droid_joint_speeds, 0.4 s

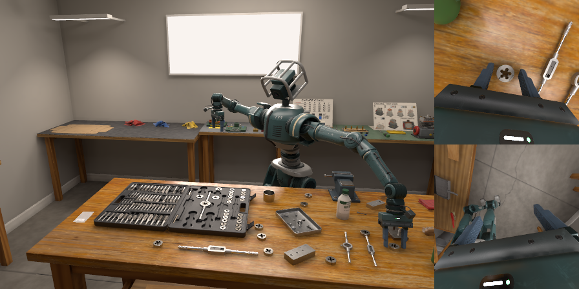R joints 137 88 -111 126 107 -109 41, 301 -368 241, 0 1 -100, 0 -100 -1, 110. L joints 37 96 -94 38 150 -45 158, 155 862 21, 19 27 -94, 82 -58 0, 54. Torso joints 452. Base. Camera 1250 1486 756, -43 -85 -29, -89 46 -1

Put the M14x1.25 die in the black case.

[0.00, 0.00, 0.00, 0.00, 0.00, 0.00, 0.00, 0.00, 0.00, 0.00, -0.01, 0.00, 0.02, 0.00, -0.01, 0.74, 0.000, 0.000, 0.000, 0.000]
